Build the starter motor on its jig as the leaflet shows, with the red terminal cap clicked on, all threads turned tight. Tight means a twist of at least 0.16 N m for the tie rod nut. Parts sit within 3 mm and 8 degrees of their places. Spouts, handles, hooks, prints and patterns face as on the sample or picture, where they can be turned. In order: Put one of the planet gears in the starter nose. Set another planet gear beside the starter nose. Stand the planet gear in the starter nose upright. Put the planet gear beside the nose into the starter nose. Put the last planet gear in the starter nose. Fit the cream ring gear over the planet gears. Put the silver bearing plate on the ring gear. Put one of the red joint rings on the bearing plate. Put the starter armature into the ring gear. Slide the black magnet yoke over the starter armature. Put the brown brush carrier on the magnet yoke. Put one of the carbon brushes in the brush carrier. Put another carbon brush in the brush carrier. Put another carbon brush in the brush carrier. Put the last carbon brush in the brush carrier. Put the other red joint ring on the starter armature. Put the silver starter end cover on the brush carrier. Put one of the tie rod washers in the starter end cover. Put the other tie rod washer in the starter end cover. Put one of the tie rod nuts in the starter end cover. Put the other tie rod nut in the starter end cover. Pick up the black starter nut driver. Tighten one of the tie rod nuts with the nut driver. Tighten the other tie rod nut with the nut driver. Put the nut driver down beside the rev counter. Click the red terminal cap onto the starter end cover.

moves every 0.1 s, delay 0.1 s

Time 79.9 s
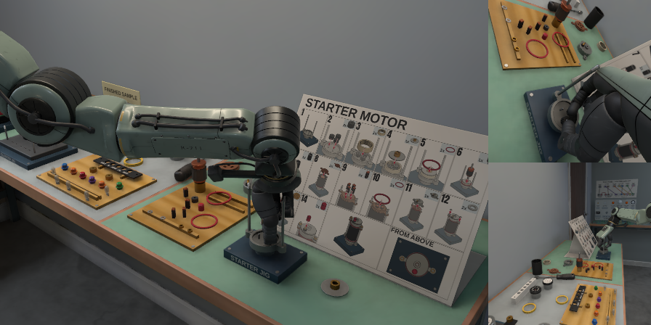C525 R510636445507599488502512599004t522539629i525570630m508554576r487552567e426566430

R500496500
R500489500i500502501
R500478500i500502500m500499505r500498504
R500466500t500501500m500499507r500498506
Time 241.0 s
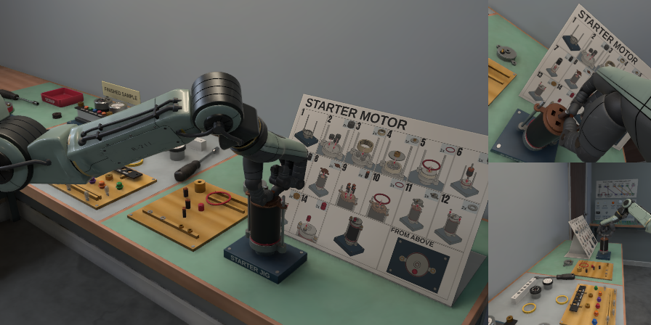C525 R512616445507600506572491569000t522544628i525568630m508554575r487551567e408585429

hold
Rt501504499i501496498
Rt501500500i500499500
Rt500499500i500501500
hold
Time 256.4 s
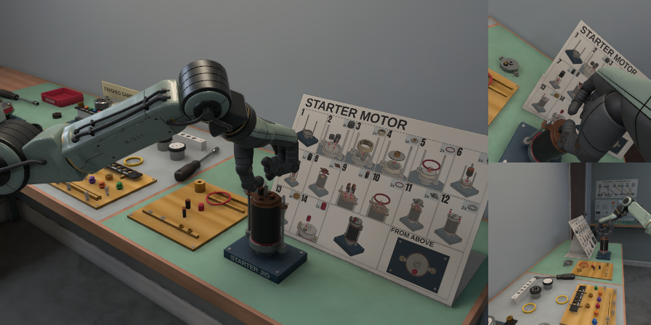C525 R509612452509599508571488569002t522541628i524572631m508552589r486548579e405587431

R501509501
R500508500
R500506500t500499501
hold
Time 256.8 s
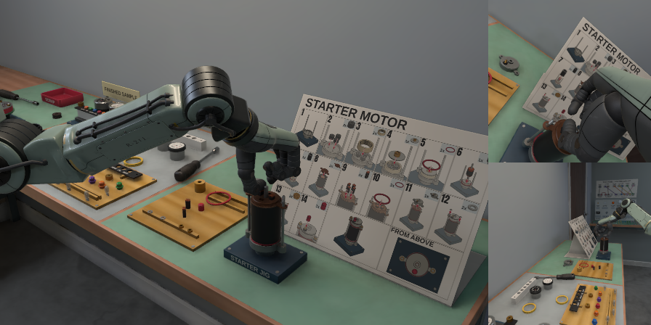C525 R509614452509599508571488569002t523542627i524572631m508552589r486548580e405587432

Rt500499502
hold
R500500500t499499502
R500493500
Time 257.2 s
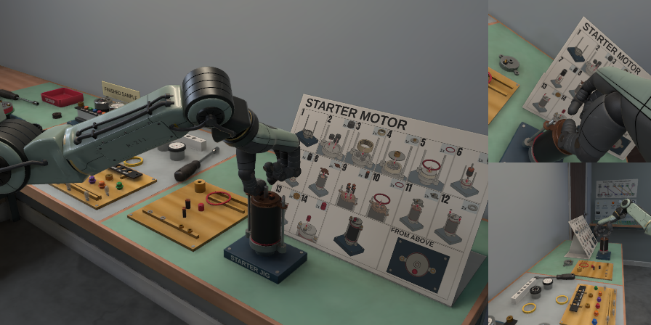C525 R509614452509599508571488569001t523542628i524572631m508552589r486548580e405587432

R499485502500501500500t499498502
R494480506500505500500t500499500
R488483512500509500500t500500499
R481493519500514500500
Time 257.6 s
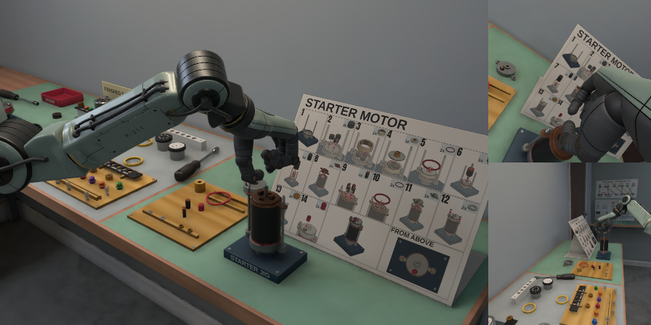C525 R508608454510599508575488565003t522540630i524572631m508552589r486548580e405588432

R477502524501518499500
R476508525501519499500
R476510525500519500500
R476512524500518500500
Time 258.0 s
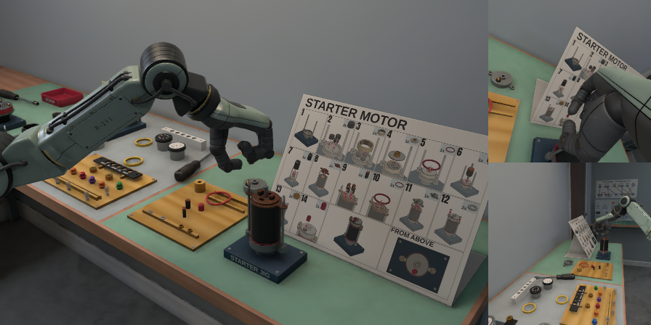C525 R498609464512599506589486543002t522541629i524572631m508552589r486548580e392595439

R475513524500518499500
R475515524500519499500
R475517524500519499500
R475520524500519499500
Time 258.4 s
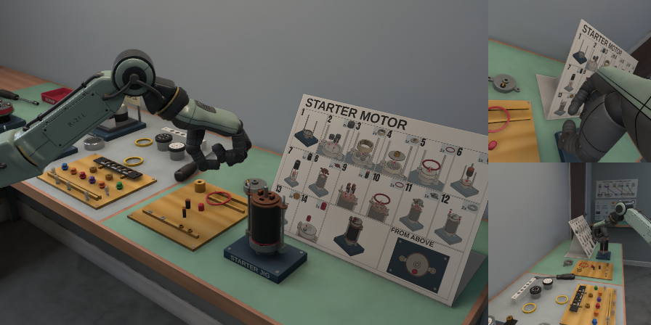C525 R486616476515599502598485512003t522541629i524572631m508552589r486548580e374601445

R475522523500519499500
R475523523500519499500
R476524522500519500500
R477524521500518500500
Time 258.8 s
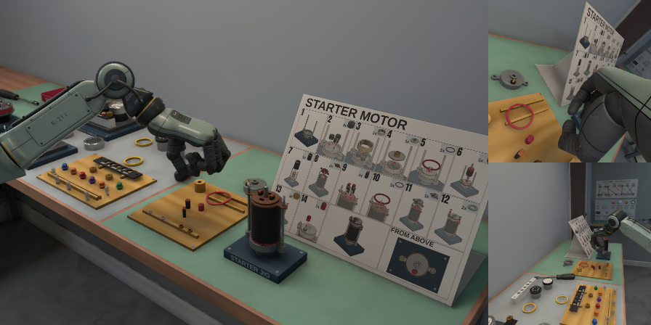C525 R476624485516599498598483487003t522541629i524572631m508552589r486548580e366603447

R479523518500516499500
R485518514500511499500
R491511509500507500500
R496505504
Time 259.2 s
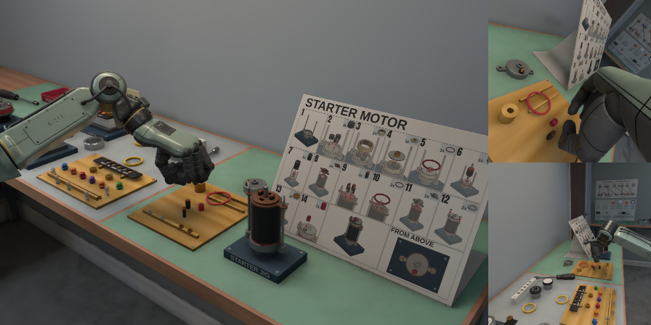C525 R468633492517598494593482467003t522541629i524572631m508552589r486548580e363603449

R499501501500501501500
R500500499
hold
hold
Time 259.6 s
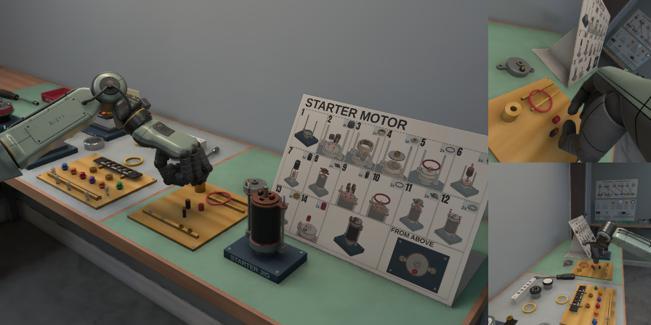C525 R467634492516598494592482465003t522541629i524572631m508552589r486548580e363603450

R499508500t500499500i499501500
R499517500t500498500
R500521500
R500520500i500501500
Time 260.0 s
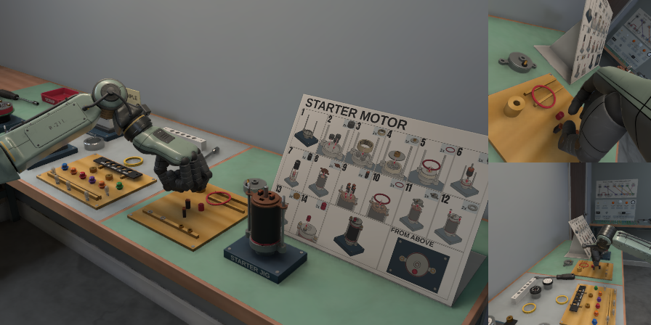C525 R467640492516598493592483465005t522539629i524573631m508552589r486548580e362603449

R500517500
R500512500
R500506499
hold
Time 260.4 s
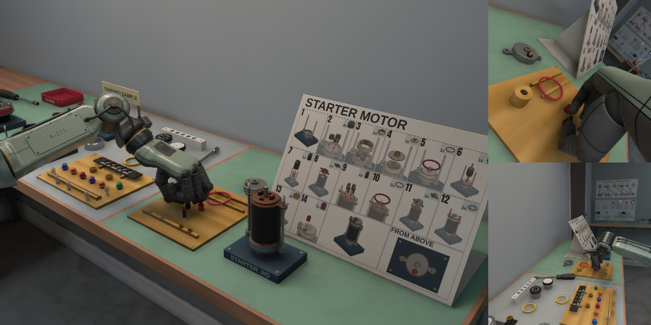C525 R467645492516598494592483465005t522539629i524574631m508552589r486548580e362603448

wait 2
Rt500504500i500496500
Rt501505500i501495500
Ri501495500
Rt500503500i500495500
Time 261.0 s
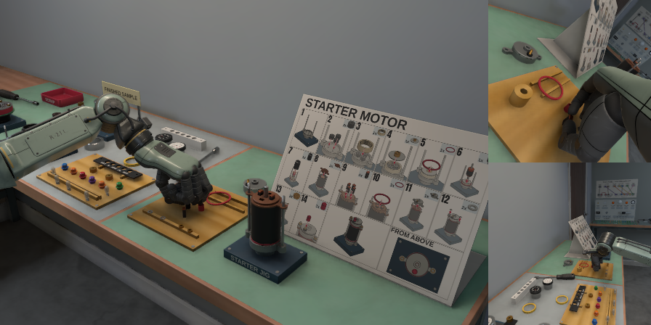C525 R467645492516598494592483465000t522542629i524571631m508552589r486548580e362603448

Rt500499499i500499499
Rt501503497i501496497m500500498r500500498
Rt501506496i501494496m500500496r500500496
Rt501508496i501493496
